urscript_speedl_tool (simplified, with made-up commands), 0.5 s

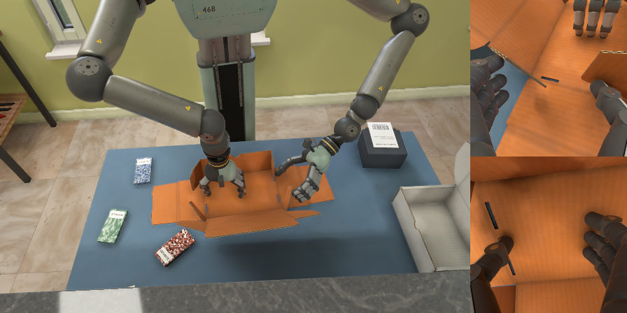R -82 838 561, 2 100 1, 100 -2 10, 82, tips 0 -51 145, 23 48 147, 0 49 147, -23 49 147. L 119 805 558, -75 47 -47, -41 22 88, 98, tips 0 59 145, 23 -57 146, 0 -57 146, -23 -56 147. Base. Camera 858, -4 77 64, 100 6 0

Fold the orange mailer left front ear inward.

right: speedl(in_tool([0.000, 0.000, 0.000, 0.00, 0.00, 0.00]), a=5)
right: rq_move(118)
right: set_thumb([0.000, 0.002, -0.002])
right: set_index([0.000, 0.000, 0.000])
right: set_middle([0.000, -0.001, -0.002])
right: set_ring([0.000, -0.002, -0.001])
left: speedl(in_tool([0.030, 0.029, 0.048, 0.00, 0.00, 0.00]), a=5)
left: rq_move(60)
left: set_thumb([0.000, 0.000, 0.000])
left: set_index([0.000, 0.000, 0.000])
left: set_middle([0.000, 0.000, 0.000])
left: set_ring([0.000, 0.000, 0.000])
set_base([0.000, 0.000, 0.000])
